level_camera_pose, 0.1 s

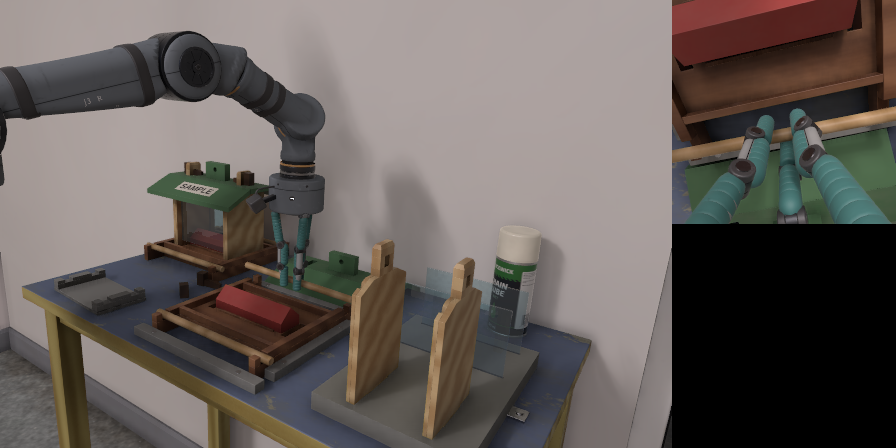R -64 350 895, -1 100 0, -100 -1 9, 20. Base. Camera 385, 1 26 97, 100 -5 0
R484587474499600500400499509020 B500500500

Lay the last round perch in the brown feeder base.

R484588474500600501400500509010
